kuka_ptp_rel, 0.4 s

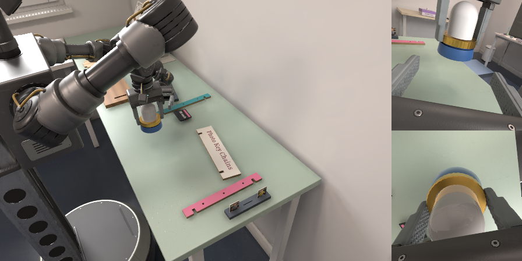R joints 123 20 -111 136 -62 15 125, 370 -144 137, 0 0 -100, -98 18 0, 74. L joints 70 22 -91 85 -21 59 -127, 433 -54 112, -58 -81 0, -81 58 0, 100. Torso joints 625. Camera 116 -918 710, 38 68 -63, 84 -53 -6

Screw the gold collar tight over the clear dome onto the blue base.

R: PTP_REL {A1 0.45, A2 0.54, A3 1.27, A4 -0.10, A5 -0.79, A6 1.31, A7 -45.13}
R: GRIP(66.7)
L: PTP_REL {A1 0.00, A2 0.02, A3 0.01, A4 0.08, A5 0.00, A6 -0.06, A7 0.01}
